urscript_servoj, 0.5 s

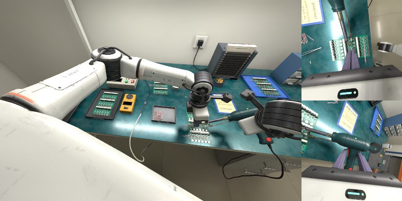R joints 108 39 -122 120 -126 81 -129, 519 -245 119, 56 -33 -76, 42 -68 60, 43. L joints 81 13 -95 88 -100 69 6, 469 -48 34, 8 -23 -97, -94 -35 0, 1. Torso joints 301. Base. Head 27 50. Camera 139 35 516, 57 29 -76, 45 -89 0
servoj([1.8841, 0.6746, -2.1360, 2.0948, -2.2052, 1.4216, -2.2575]) # right
rq_move(169) # right
servoj([1.4155, 0.2343, -1.6562, 1.5289, -1.7403, 1.1993, 0.1063]) # left
rq_move(252) # left
set_torso([0.301])
set_base([0.000, 0.000, 0.0000])
set_head([0.4711, 0.8707])

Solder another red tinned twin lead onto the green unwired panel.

servoj([1.8596, 0.6557, -2.1412, 2.0861, -2.2260, 1.4209, -2.2335]) # right
rq_move(180) # right
servoj([1.3985, 0.2233, -1.6652, 1.5076, -1.7543, 1.1836, 0.1007]) # left
rq_move(250) # left
set_base([0.000, 0.000, -0.0003])
set_head([0.4684, 0.8707])
